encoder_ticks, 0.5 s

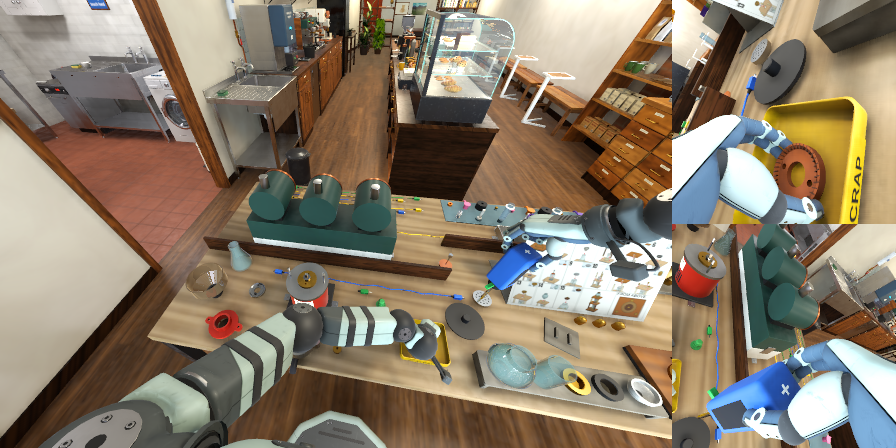R joints 170 50 12 108 28 -37 -76, 470 -301 1200, 0 -1 -100, 70 71 0, 35, tips 20 12 104, 19 61 105, 5 58 104, -8 32 49. L joints 53 -13 88 63 34 51 -84, 415 -211 817, 0 4 -100, -82 58 3, 54, tips 12 -4 104, 20 -70 105, 5 -71 105, -8 -36 47. Torso joints 829. Base. Head 10 45. Camera 135 11 1565, 69 13 -71, 17 -98 0
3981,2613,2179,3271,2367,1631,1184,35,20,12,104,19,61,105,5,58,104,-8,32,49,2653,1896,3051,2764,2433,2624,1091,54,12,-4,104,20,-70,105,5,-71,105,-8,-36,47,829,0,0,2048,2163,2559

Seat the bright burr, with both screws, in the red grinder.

3983,2612,2180,3272,2368,1630,1185,20,19,43,95,18,44,100,5,46,99,-9,31,49,2667,1906,3103,2816,2510,2662,1123,68,13,2,104,20,-80,105,5,-80,105,-8,-35,51,829,0,0,2048,2163,2559
